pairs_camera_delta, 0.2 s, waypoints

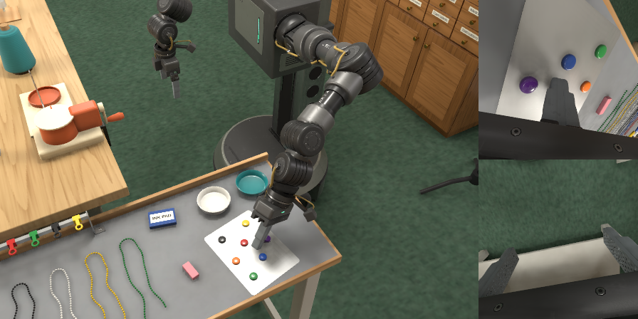R -233 -252 1496, 0 69 72, 46 64 -62, 110. L 45 207 1093, -38 88 29, -54 5 -84, 0. Camera 946, 0 -69 -72

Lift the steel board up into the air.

R: position x=+0 y=+1 z=+0 | L: position x=+22 y=-3 z=+11 rotation rx=+0.4 ry=+0.1 rz=-0.2 grip=+1
